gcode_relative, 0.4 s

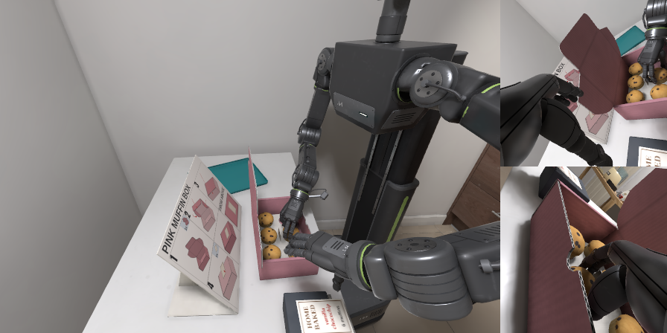R 357 101 40, 16 8 -98, 72 67 18, 45, tips 13 12 105, 20 69 106, 5 69 106, -9 36 48, -18 35 44. L 442 365 265, 10 -24 -97, -39 89 -26, 81, tips 13 10 103, 18 -89 104, 3 -90 105, -11 -90 102, -24 -88 86. Base. Camera 622 591 661, -22 -82 -54, -96 28 -4

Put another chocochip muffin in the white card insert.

T1 G91 G1 X0.0 Y0.0 Z1.9 A0.0 B0.0 C0.0 S46.5
T1 M100 (thumb) -0.2 -8.1 0.3
T1 M100 (index) 0.3 5.1 -0.1
T1 M100 (middle) 0.3 5.3 0.7
